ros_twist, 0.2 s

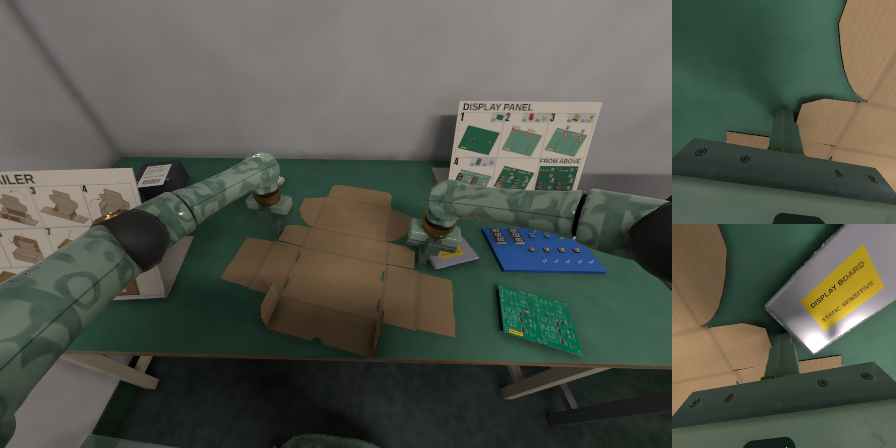R 554 -177 812, 0 0 -100, -15 -99 0, 0. L 614 233 812, 0 0 -100, -16 -99 0, 0. Base. Camera 155 9 1349, 68 7 -73, 11 -99 0

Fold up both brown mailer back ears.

right_twist: {linear: {x: -0.003, y: -0.001, z: -0.006}, angular: {x: 0.00, y: 0.00, z: 0.00}}
right_gripper: {position: 0.000}
left_twist: {linear: {x: 0.002, y: 0.000, z: -0.007}, angular: {x: 0.00, y: 0.00, z: 0.00}}
left_gripper: {position: 0.000}
cmd_vel: {linear: {x: 0.000, y: 0.000}, angular: {z: 0.00}}
